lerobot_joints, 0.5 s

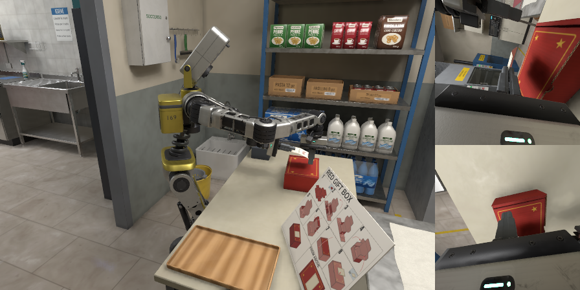R joints 80 48 -78 71 -98 92 -37, 534 -343 162, 0 0 -100, -86 52 0, 0. L joints 62 -3 -96 81 -24 -55 5, 514 -206 170, 84 -53 -13, -11 8 -99, 0. Torso joints 439. Base. Camera -143 -1381 700, 21 91 -36, 97 -22 0
{"right_j1.pos": 80.4, "right_j2.pos": 48.5, "right_j3.pos": -78.1, "right_j4.pos": 71.3, "right_j5.pos": -97.5, "right_j6.pos": 92.3, "right_j7.pos": -37.0, "right_grip.pos": 0, "left_j1.pos": 61.6, "left_j2.pos": -3.0, "left_j3.pos": -96.5, "left_j4.pos": 80.8, "left_j5.pos": -24.2, "left_j6.pos": -54.6, "left_j7.pos": 4.9, "left_grip.pos": 0, "t1.pos": 439.4, "forward.pos": 0.0, "left.pos": 0.0, "turn_left.pos": 0.0}

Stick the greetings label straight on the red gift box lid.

{"right_j1.pos": 80.4, "right_j2.pos": 48.5, "right_j3.pos": -78.1, "right_j4.pos": 71.2, "right_j5.pos": -97.5, "right_j6.pos": 92.3, "right_j7.pos": -37.0, "right_grip.pos": 0, "left_j1.pos": 61.3, "left_j2.pos": -6.4, "left_j3.pos": -95.8, "left_j4.pos": 75.8, "left_j5.pos": -24.1, "left_j6.pos": -53.2, "left_j7.pos": 5.1, "left_grip.pos": 0, "t1.pos": 439.3, "forward.pos": 0.0, "left.pos": -0.1, "turn_left.pos": 0.0}
